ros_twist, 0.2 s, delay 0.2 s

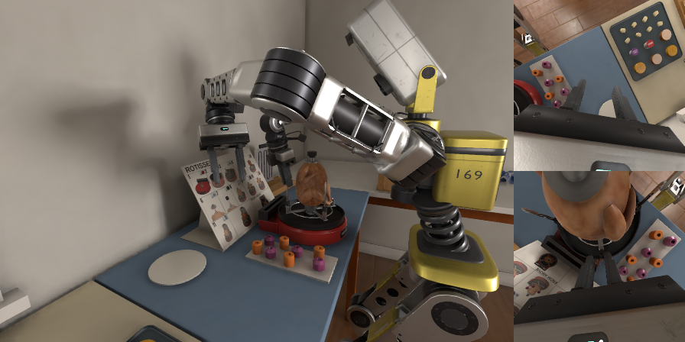R 390 35 194, -16 -21 -96, -79 61 -1, 19. L 394 344 289, -32 25 -91, 62 78 0, 48. Base. Camera 63 768 435, 51 -83 -24, -86 -51 -3

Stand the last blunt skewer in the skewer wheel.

right_twist: {linear: {x: 0.049, y: -0.050, z: 0.148}, angular: {x: -0.04, y: 0.02, z: 0.17}}
right_gripper: {position: 0.019}
left_twist: {linear: {x: -0.095, y: -0.091, z: -0.128}, angular: {x: 0.00, y: 0.00, z: 0.00}}
left_gripper: {position: 0.048}
cmd_vel: {linear: {x: 0.000, y: 0.000}, angular: {z: 0.00}}
